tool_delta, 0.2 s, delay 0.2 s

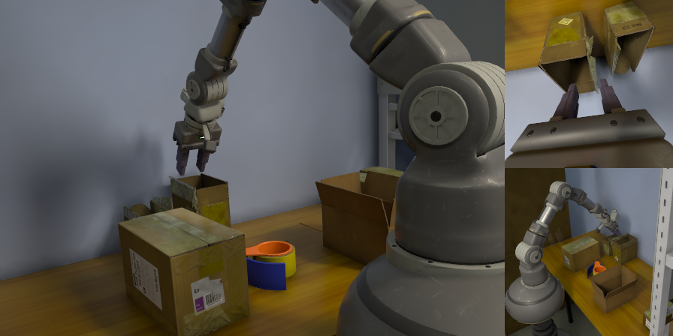R -159 200 1036, -29 84 46, -85 0 -53, 41. Camera 418, -1 20 98, 100 6 0

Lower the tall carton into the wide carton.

R497510509500496500500
